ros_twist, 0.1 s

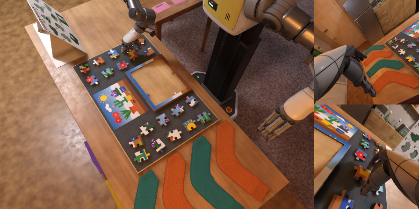R 493 -239 875, 0 0 -100, 99 -13 0, 26, tips 15 21 122, 17 78 124, 7 47 75, -11 44 67. L 390 551 1226, 0 0 -100, -100 0 0, 104, tips 9 10 133, 25 -112 135, 7 -113 135, -11 -113 131. Base. Camera 883 606 1896, -27 -41 -87, -83 56 0

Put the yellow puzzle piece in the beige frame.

right_twist: {linear: {x: 0.000, y: -0.001, z: 0.047}, angular: {x: 0.00, y: 0.00, z: 0.00}}
right_gripper: {position: 0.011}
right_thumb: {thumb_x: 0.000, thumb_y: 0.011, thumb_z: -0.002}
right_index: {index_x: 0.000, index_y: 0.000, index_z: 0.000}
right_middle: {middle_x: 0.000, middle_y: 0.000, middle_z: -0.009}
right_ring: {ring_x: 0.000, ring_y: 0.005, ring_z: -0.012}
left_twist: {linear: {x: 0.000, y: 0.000, z: 0.000}, angular: {x: 0.00, y: 0.00, z: 0.00}}
left_gripper: {position: 0.104}
left_thumb: {thumb_x: 0.000, thumb_y: 0.000, thumb_z: 0.000}
left_index: {index_x: 0.000, index_y: 0.000, index_z: 0.000}
left_middle: {middle_x: 0.000, middle_y: 0.000, middle_z: 0.000}
left_ring: {ring_x: 0.000, ring_y: 0.000, ring_z: 0.000}
cmd_vel: {linear: {x: 0.000, y: 0.000}, angular: {z: 0.00}}
